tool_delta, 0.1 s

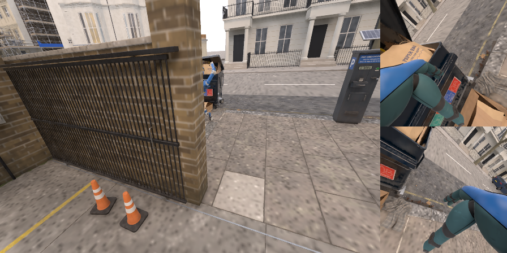R 606 513 4474, 0 100 0, 74 0 67, 96, tips 15 -12 123, 21 106 124, 4 106 125. L 328 537 4824, 0 100 0, -74 0 -67, 96, tips 15 12 123, 21 -106 124, 4 -106 125. Base. Camera 1051, -3 43 90, 100 8 0

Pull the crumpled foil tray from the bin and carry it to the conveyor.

R501500500500500500500t500500500 L499500500500500500500 B500500500
